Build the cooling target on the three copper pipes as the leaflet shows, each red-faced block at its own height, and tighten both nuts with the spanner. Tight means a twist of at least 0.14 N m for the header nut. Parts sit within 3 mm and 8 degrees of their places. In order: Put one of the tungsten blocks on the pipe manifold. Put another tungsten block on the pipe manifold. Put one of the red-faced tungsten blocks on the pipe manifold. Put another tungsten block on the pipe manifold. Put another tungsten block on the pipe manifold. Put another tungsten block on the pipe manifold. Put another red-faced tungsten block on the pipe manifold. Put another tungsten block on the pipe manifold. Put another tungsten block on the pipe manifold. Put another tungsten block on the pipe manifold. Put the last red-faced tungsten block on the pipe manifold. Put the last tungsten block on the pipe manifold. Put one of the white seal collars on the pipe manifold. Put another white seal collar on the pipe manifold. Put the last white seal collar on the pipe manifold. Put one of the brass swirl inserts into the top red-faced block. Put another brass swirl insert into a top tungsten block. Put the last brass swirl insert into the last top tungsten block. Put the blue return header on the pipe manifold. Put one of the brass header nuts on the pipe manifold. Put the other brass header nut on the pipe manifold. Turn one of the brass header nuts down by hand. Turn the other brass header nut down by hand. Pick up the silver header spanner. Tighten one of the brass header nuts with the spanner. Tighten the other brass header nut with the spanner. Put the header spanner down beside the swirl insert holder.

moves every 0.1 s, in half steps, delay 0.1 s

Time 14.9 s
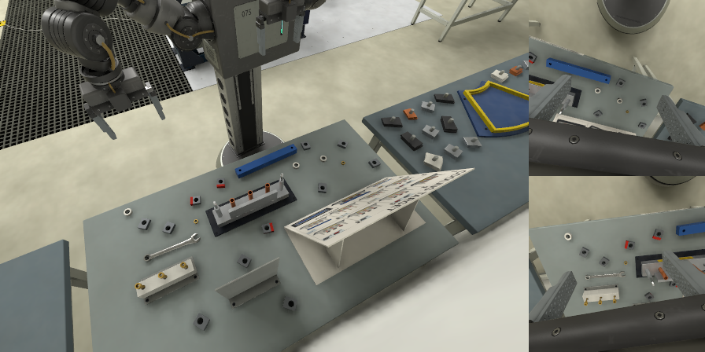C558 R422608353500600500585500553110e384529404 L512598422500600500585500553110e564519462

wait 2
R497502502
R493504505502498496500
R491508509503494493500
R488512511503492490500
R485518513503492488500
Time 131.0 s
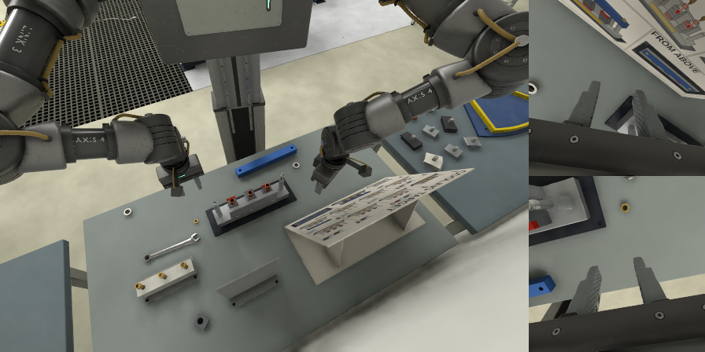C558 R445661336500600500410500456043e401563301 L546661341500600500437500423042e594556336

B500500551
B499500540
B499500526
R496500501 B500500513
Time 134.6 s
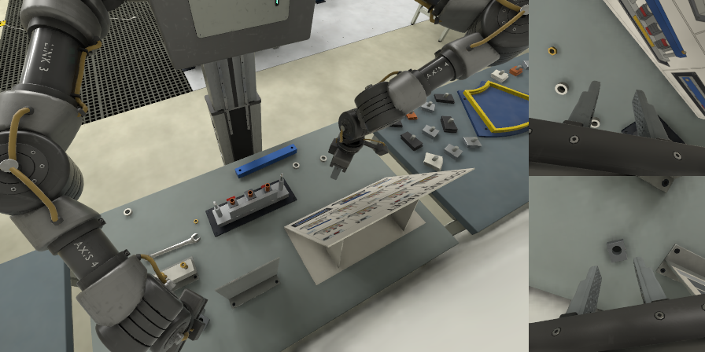C558 R456669251500600500545500590043e423566290 L557661352500600500449500414042e607556359

R502544499
R500562500
R502562499500500500500
R501556502
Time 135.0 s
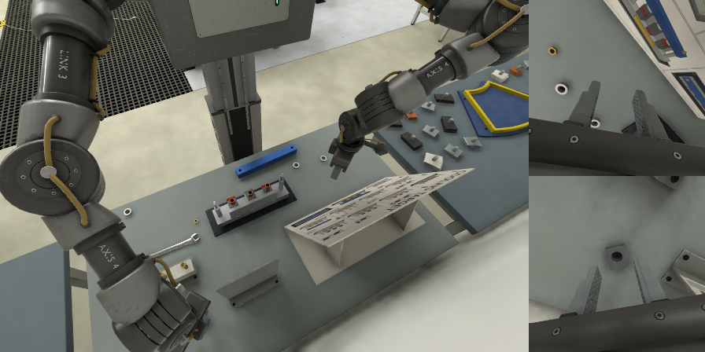C558 R456678250500600500544500590043e428571292 L557661352500600500449500414042e607556359

R500542500
R500522500
R500508500
hold
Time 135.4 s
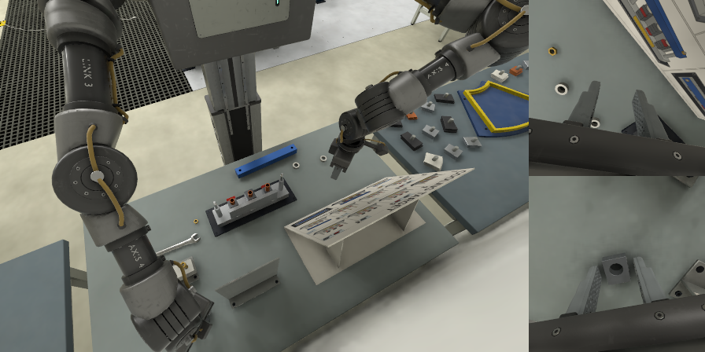C558 R457686250500600500544500590043e435579296 L557661352500600500449500414042e607556359

hold
hold
R500500500500500500460
R500498500500500500460
R500500500500500500460
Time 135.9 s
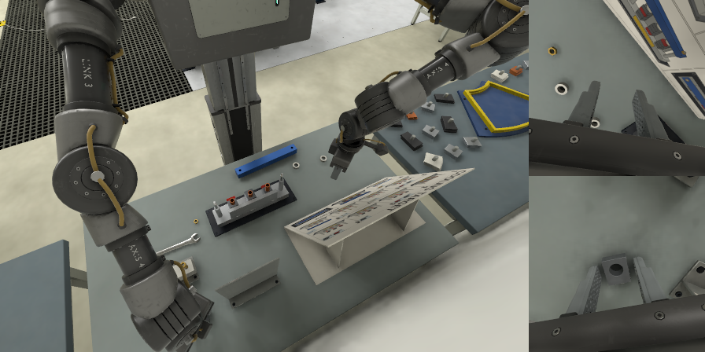C558 R456686250500600500544500590043e435579296 L557661352500600500449500414042e607556359

R500500500500500500470
hold
hold
R500486500
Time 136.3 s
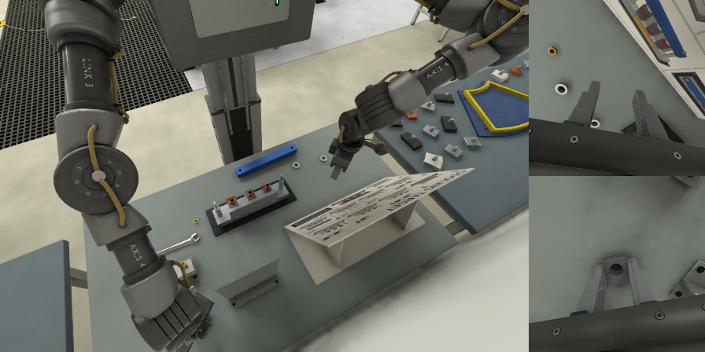C558 R456686250500600500544500590028e436579296 L557661352500600500449500414042e607556359

R501460502500496500500
R501426504500488500500e441432466
R500396514501474502500e434410463
R503386532502460503500e435404470
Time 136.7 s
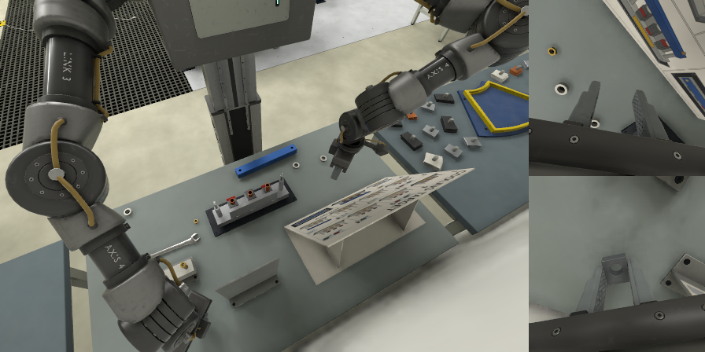C558 R457673251499600500536500593028e425568290 L557661352500600500449500414042e607556359

R508388553502448503500e442408477
R512406575502436506500
R515428593502428506500
R517456606502424506500
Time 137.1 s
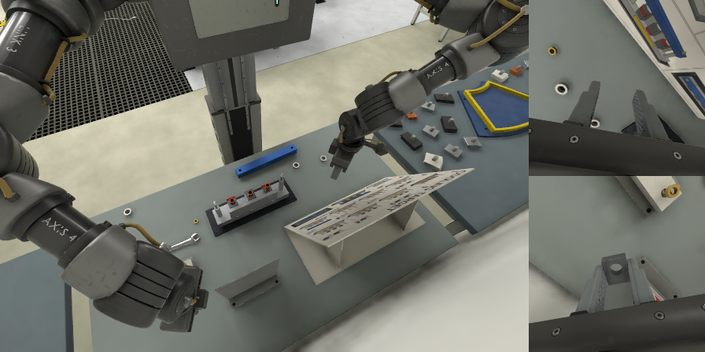C558 R459654265496600499495501600028e415552287 L557661352500600500449500414042e607556359

R519480609502422506500
R522494610500420507500
R528498608499418506500e539490497
R533498604498418504500
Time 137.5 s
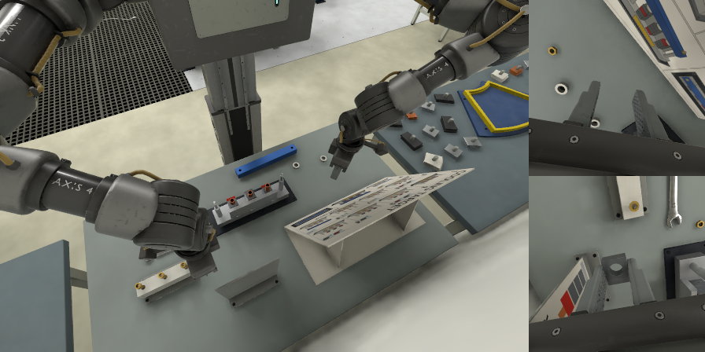C558 R463651284494600496449500586028e415549287 L557661352500600500449500414042e607556359

R538498601496418505500
R545500601496418505500
R551500596495420503500
R557500594497422502500
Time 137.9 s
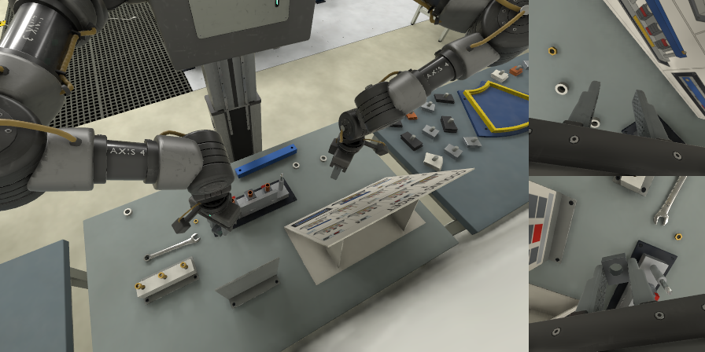C558 R471651305495599490410500543028e428549287 L557661352500600500449500414042e607556359

R566498596496424501500e610510520
R573500595496428501500e624510532
R580502595496432501500e626516543
R580508595497438500500e619524553
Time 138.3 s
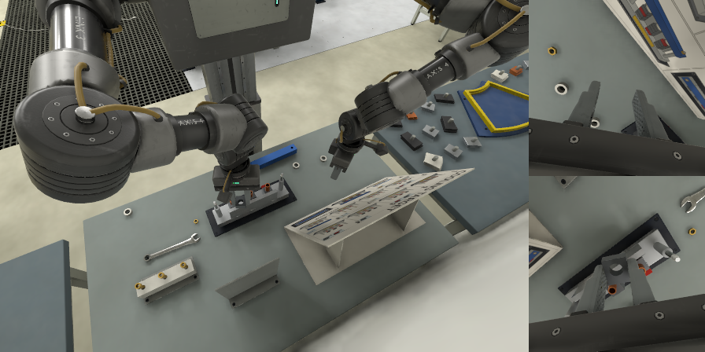C558 R487651326502599485401499486028e457552293 L557661352500600500449500414042e607556359

R579516593496450498500e612526557
R565530577498464497500
R543544550499478498500
R520540525500488500500
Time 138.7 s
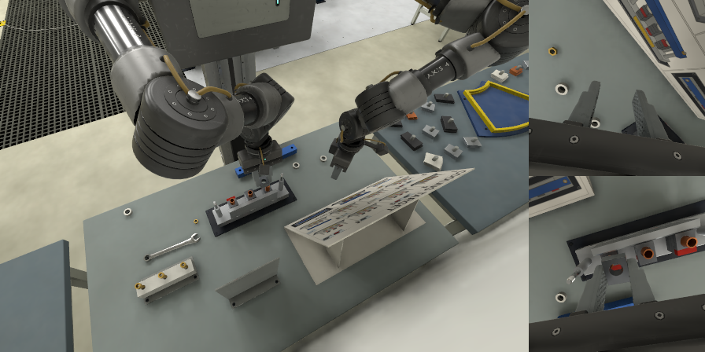C558 R500657342507599484409500459028e474560304 L557661353500600500449500414042e607556359

R506520508
R501504502
hold
hold
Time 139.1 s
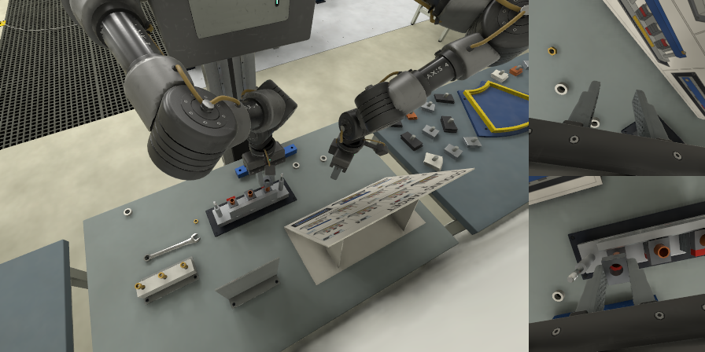C558 R501660343507599485410500457028e475562305 L557661352500600500449500414042e607556359

hold
R500504500
R497508500
R497510500
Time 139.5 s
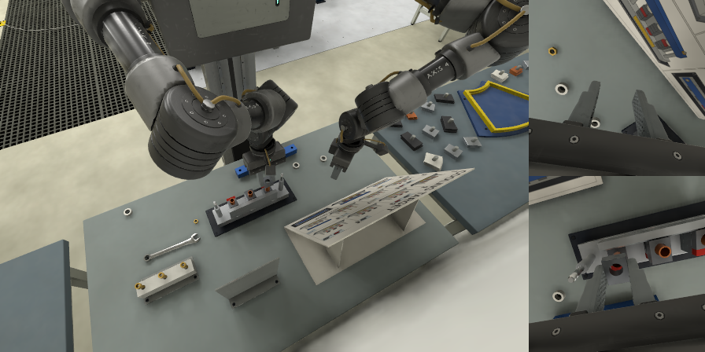C558 R501661343507599485410500457028e475562305 L557661352500600500449500414042e607556359

R500508497
R503504493
R503502493504500502500
R500504497512500506500
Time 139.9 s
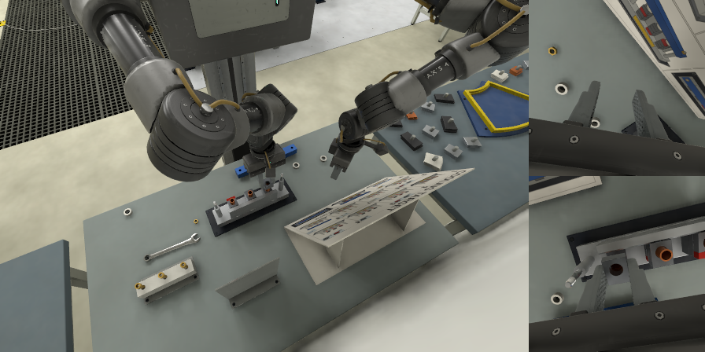C558 R501662342507599485410500457028e474564305 L557661352500600500449500414042e607556359

R500506500517500507500
R500508500519500506500
R500508503516500506500
R498506501511500505500
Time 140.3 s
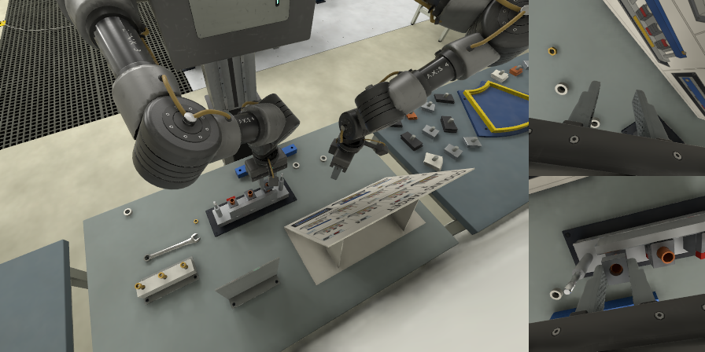C558 R501664342501600498410500457028e468565301 L557661352500600500449500414042e607556359

R500506503
R500508500
R500510500
R500512500
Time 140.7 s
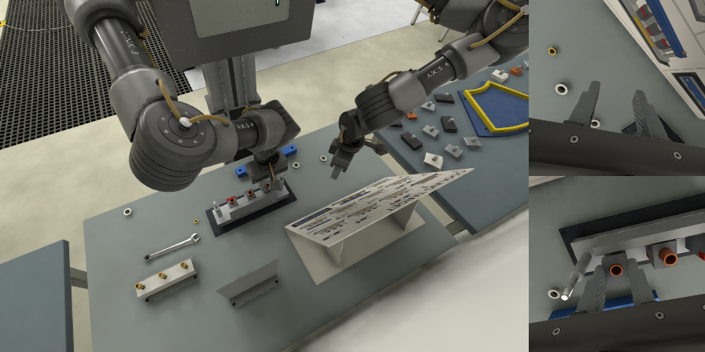C558 R501666342500600500410500457028e467566301 L557661352500600500449500414042e607556359

R500512500
R500510500
R500510500
hold
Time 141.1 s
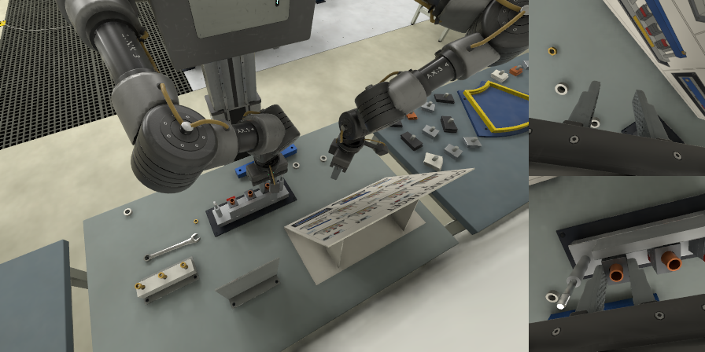C558 R501668342500600500410500457028e467567302 L557661352500600500449500414042e607556359

R498502501
hold
hold
R500502500500500500515
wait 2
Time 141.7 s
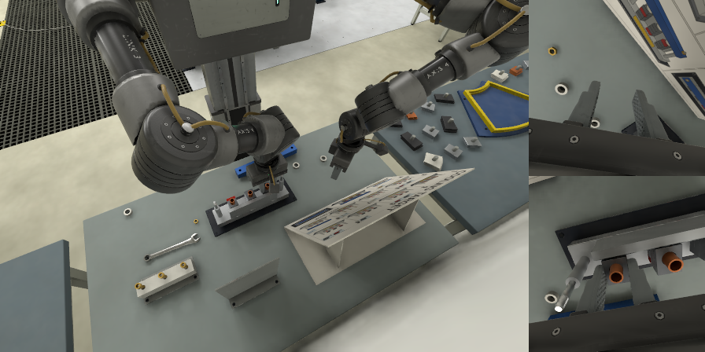C558 R501669342500600500410500457028e467568302 L557661352500600500449500414042e607556359

hold
R500488500 L490500507
R500464500 L472500523500504500500
R487446499500502500500 L447504543500508500500
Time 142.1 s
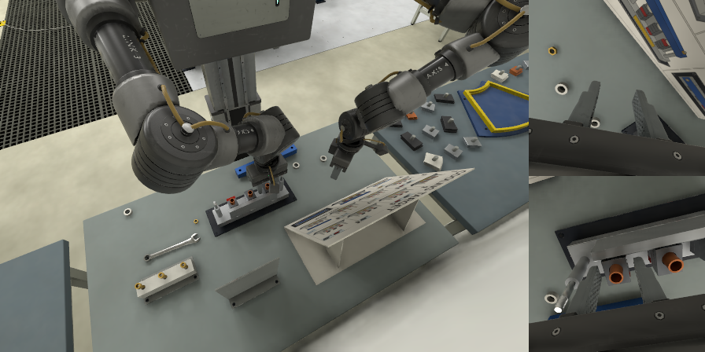C558 R501668342500600500410500457043e467568302 L557661353500600500449500414042e607556358

R458444496500508500500 L422506563500516500500
R421456493501516502500e451466466 L406512575500520500500
R387474487501526502500e426478462 L401518578500524500500
R372490486500536500500 L411526568500520500500
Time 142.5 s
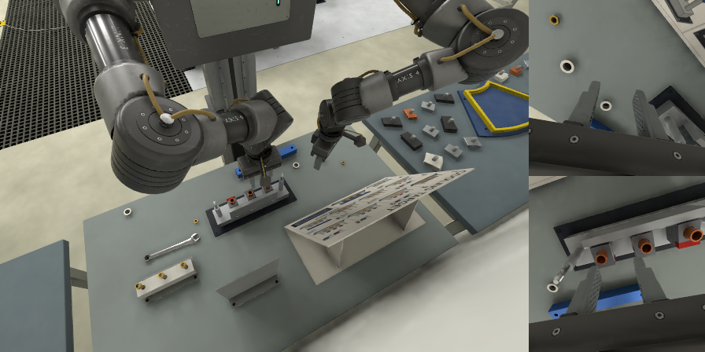C558 R491657341500600500407500464043e458559295 L540663366500600500440500420042e590567349

R369498485500546500500 L436534548500514500500
R370502487500552500500 L462532530
R373502487501556502500 L486520515
R374504489501560502500e347518492 L499506506500502500500
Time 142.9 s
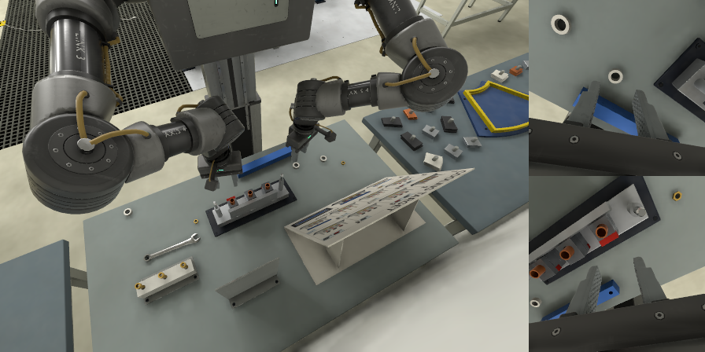C558 R464657338501600500400501497043e433562289 L528669375500600500433500426042e578576347

R372508486501562502500e327518508
R370510487500564500500e311512524
R373510487500564500500e298510551
R371510489500564500500e289502577 Le495492496
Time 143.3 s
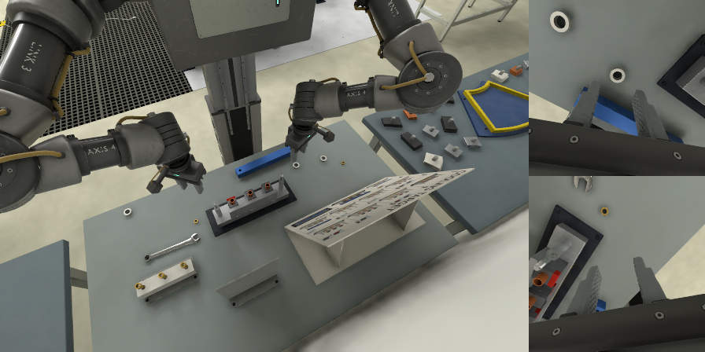C558 R441658336500600500406500534043e406564291 L529669375500600500433500426042e578576347

R372510486498560501500
R370512487498558501500 L500500500
R372516486500554500500
R372520486500548500500
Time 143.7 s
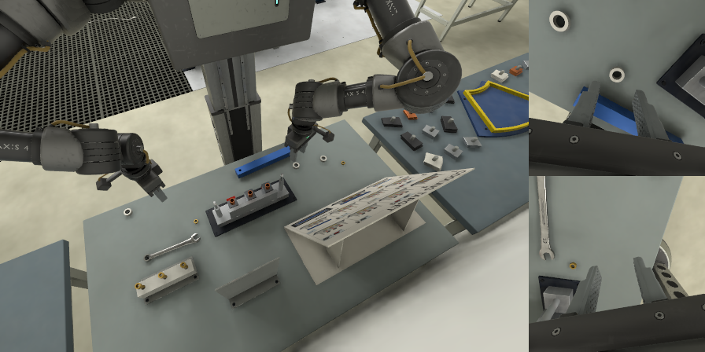C558 R415660333500600500429500571043e365561309 L529669375500600500433500426042e578575346

R375524486500540500500
R389528489500530500500
R417534490499520498500
R448530493497510500500
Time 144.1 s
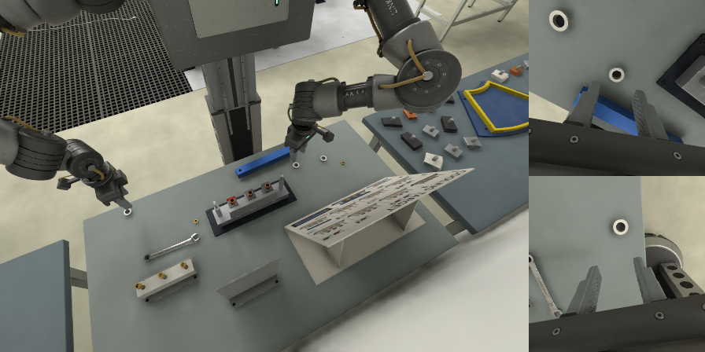C558 R388666330500600500454500589043e342552333 L528669375500600500433500426042e578575346

R478516496
hold
hold
hold
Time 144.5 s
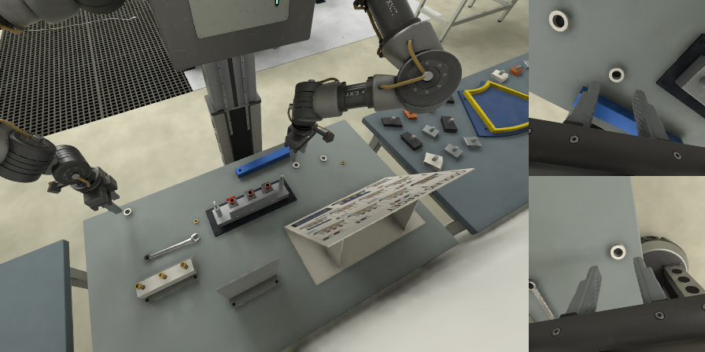C558 R383669329500600500457500590043e341552334 L529669375500600500433500426042e578575346

hold
hold
hold
hold
R503500500
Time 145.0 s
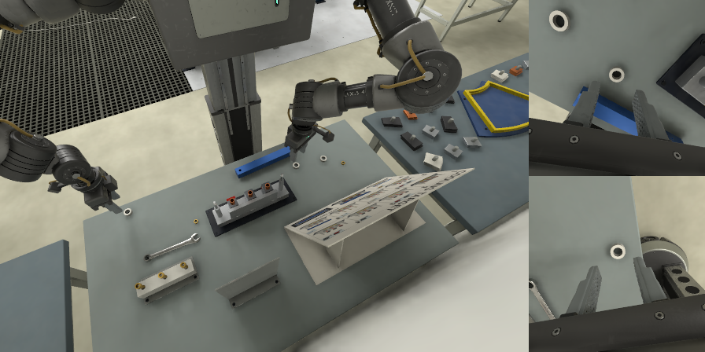C558 R384669329500600500457500590043e341552334 L528669375500600500433500426042e578575346

hold
hold
hold
L500522500e511528519
L500544500e522554538
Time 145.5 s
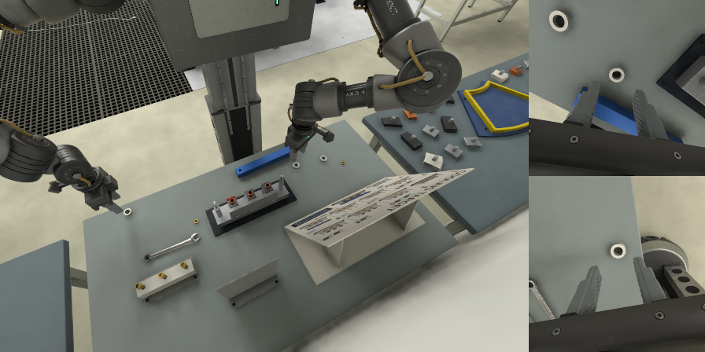C558 R384669329500600499457500590043e341552334 L528670375500600500432500426042e578577348

L501560502502498499500e526566547
L504562499e526566553
L503556500e520554545
L501542502
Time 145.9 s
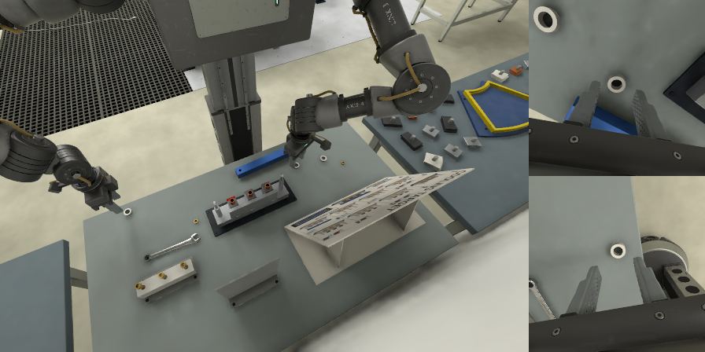C558 R384669329500600500457500590043e341552334 L529682375501600501433501426042e583590357

L499522498
hold
L500500500
hold
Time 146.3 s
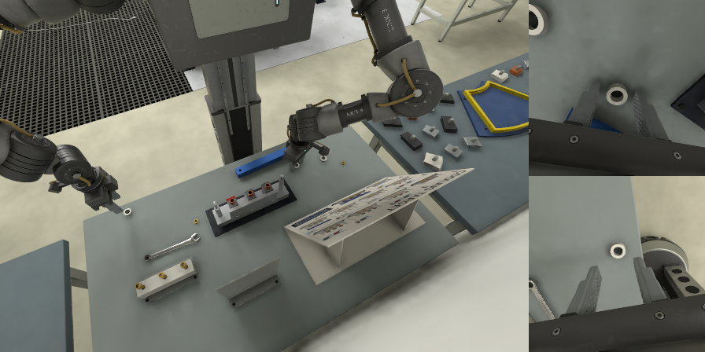C558 R384669329500600499457500590043e341552334 L529686375501600501433501426042e584592359

hold
hold
L500500500500500500460
L500500500500500500460
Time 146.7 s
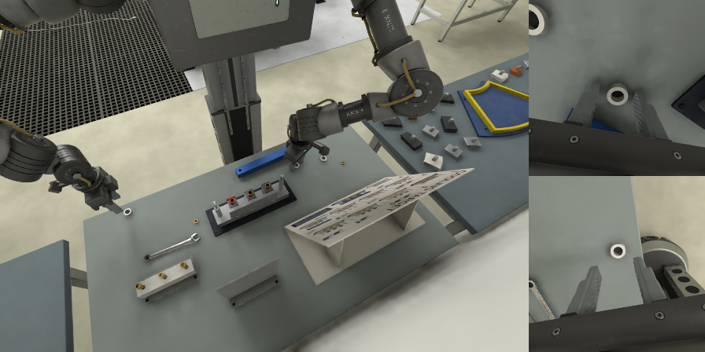C558 R384669329500600499457500590043e341552334 L529686375500600500433501426042e584592359

L500500500500500500460
L500500500500500500464
hold
hold
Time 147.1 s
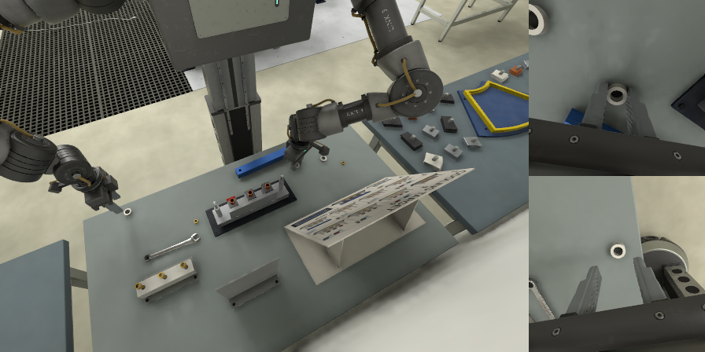C558 R384669329500600499457500590043e341552334 L529686375500600500433501426024e584592359

L500494500
L500472500499502498500
L499444498496506498500
L494410492494520495500e452436436
L487388482490534490500e398386396
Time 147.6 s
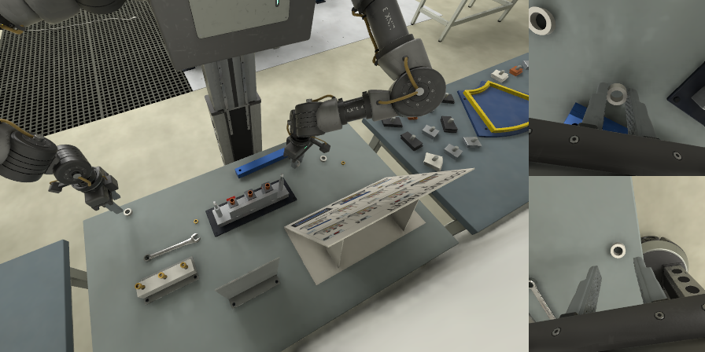C558 R384669329500600499457500590043e341552334 L529678375501600498431500428024e580585353

L474382464486544488500e358358390
L462392446485544486500e345350414
L442418426487536489500e377374448
L427448412490524493500
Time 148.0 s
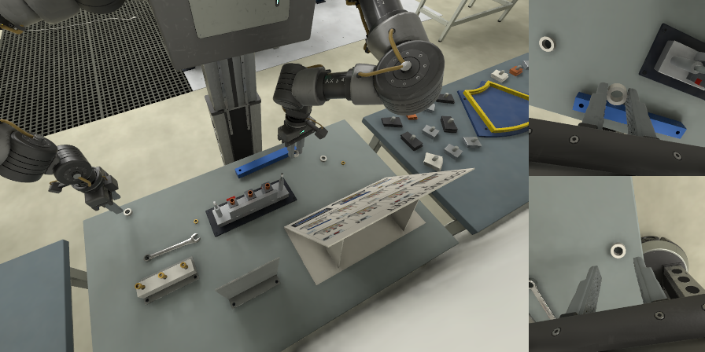C558 R384669329500600500457500590043e341552334 L524658368506599489415499448024e559564337

L420478405
L420494405
L430508420e481512501
R499500498 L448520441e485524503
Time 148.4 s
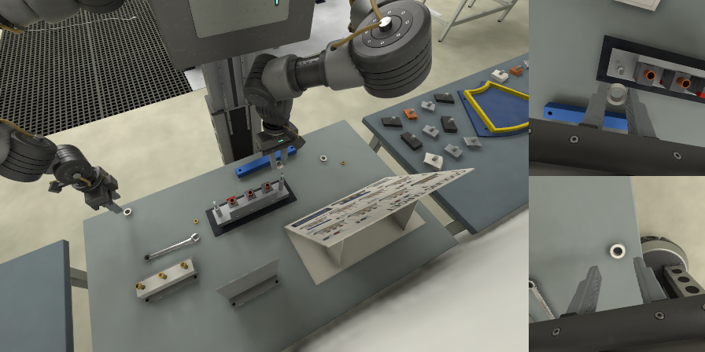C558 R384669330500600499457500590043e341552334 L508651350508598484410501457024e547551334

L471540469e489534505
L490550490
L503536500
hold
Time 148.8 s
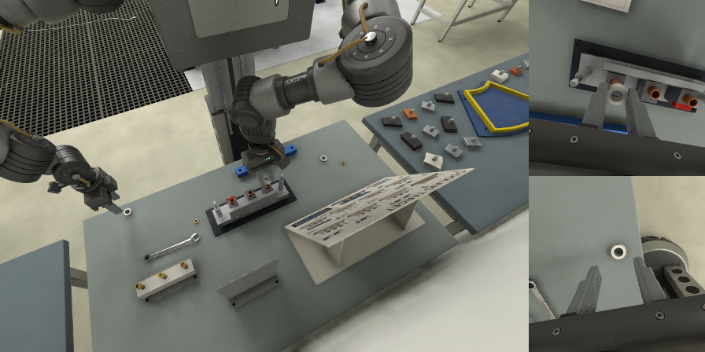C558 R384669329500600499457500590043e341552334 L501659342508598484410500457024e544559335

L503502500
hold
hold
L498502501
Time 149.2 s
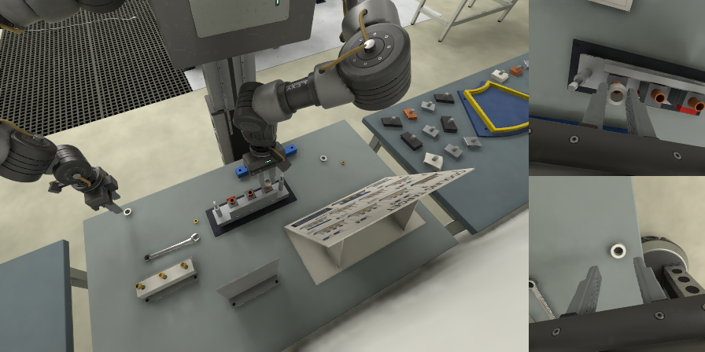C558 R384669329500600499457500590043e341552334 L501660342507598484410500457024e544559335

L500508503500502500500
L501512502
L500512500
L499506496
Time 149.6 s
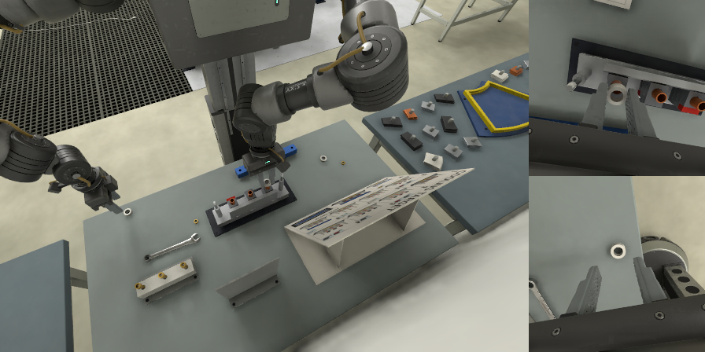C558 R384669329500600499457500590043e341552334 L501661342507598484409500458024e544561335

L499502491e508510501
L503502490e517514503
L507502495e518518504
L505502497501500502500e513514505
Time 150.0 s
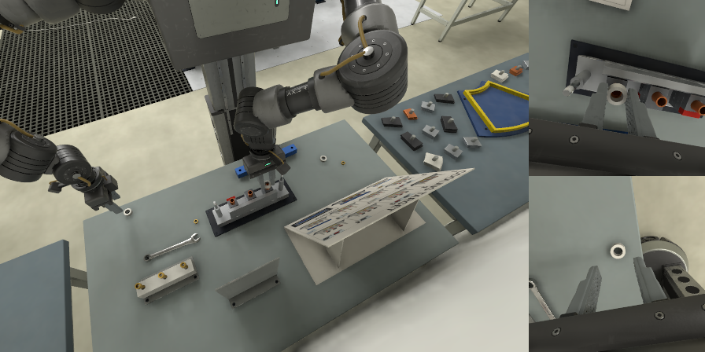C558 R384669329500600499457500590043e341552334 L501662341508599485409500458024e545562336

L502502496504500502500e510506503
L500504497507500503500e511504502
L500506497511500505500
L500506500515500507500
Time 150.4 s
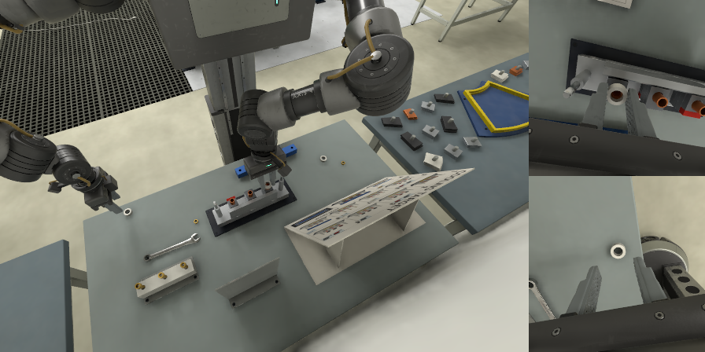C558 R384669329500600499457501590043e341552334 L501662341506599487409500458024e548564336

L500506500515500507500
L498506501512500506500
L500506503509500506500
L501508502506500505500
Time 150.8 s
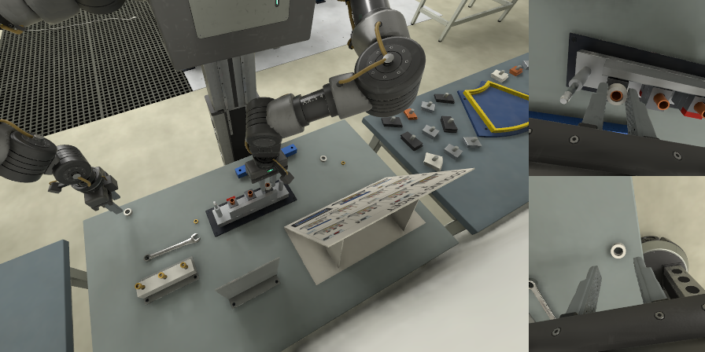C558 R384669329500600500457500590043e341552334 L501664341502600497409501458024e553565337

L500510500
L500510500
hold
hold
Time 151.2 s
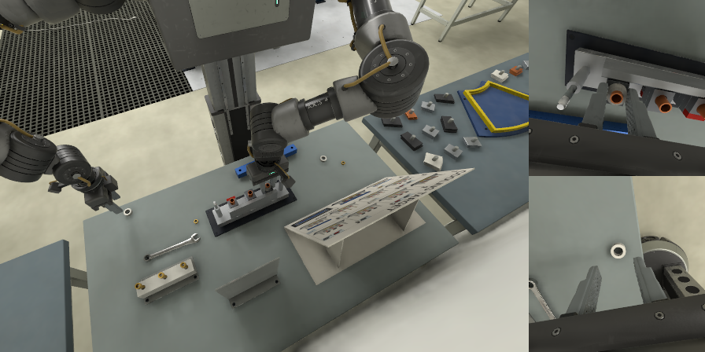C558 R384669329500600499457500590043e341552334 L501666341500600500409500458024e554567337

hold
hold
R501518502502522499500
R501540502502544499500
R500556503501554502500
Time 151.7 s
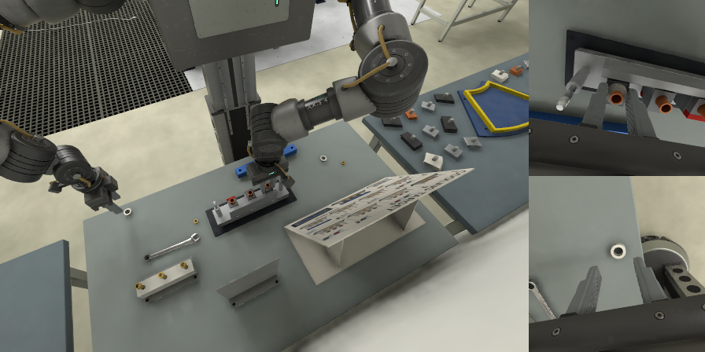C558 R384672330500600500466500594043e343554332 L501666341500600500409500458024e554567337

R501560502500552500500
R501554502500534500500
R498544501
R500526500
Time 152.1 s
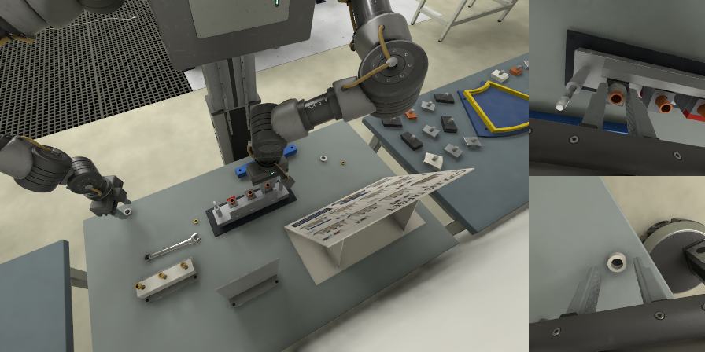C558 R384682330500600500494500600043e346561329 L501666341500600500409500458024e554567337

hold
hold
hold
hold
R500500500500500500460 L500500500500500500518
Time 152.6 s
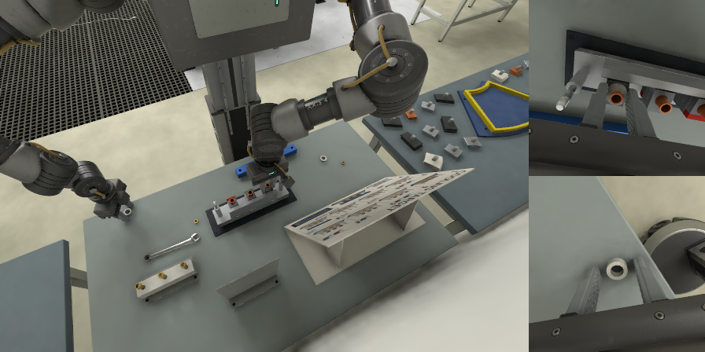C558 R384685330500600500495500600043e348563328 L501666341500600500409500458024e554567337

R500500500500500500460
R500500500500500500463
hold
hold
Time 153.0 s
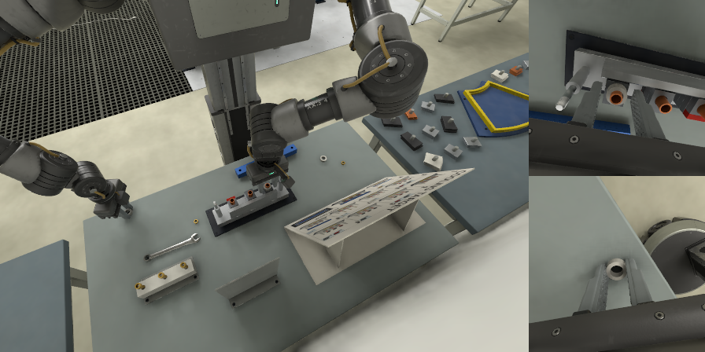C558 R384686330500600500495500600024e348563328 L501666341500600500409500458042e554567337

hold
R501494502 L501496502
R501472502500498500500 L501474502
R502442499498494501500 L500448500
R504408499500484503500 L500424500
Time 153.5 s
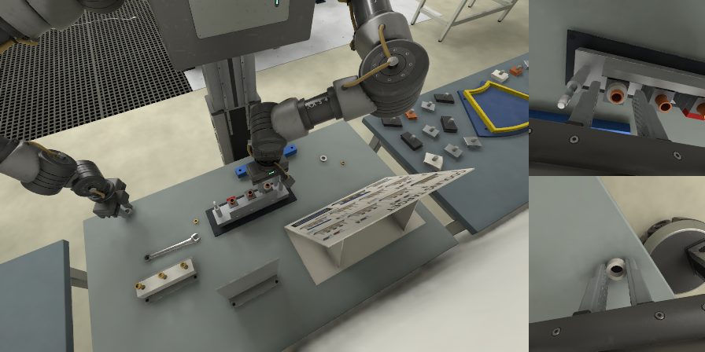C558 R384684330500600500494500600024e347562329 L501664341500600500409500458042e555566337

R510384497500472503500 L505418504502498499500
R525374494500458503500 L527434520502494499500
R542378487501448504500 L551460540500490500500e539456499
R566394480499440506500 L579480559500482500500e558462505
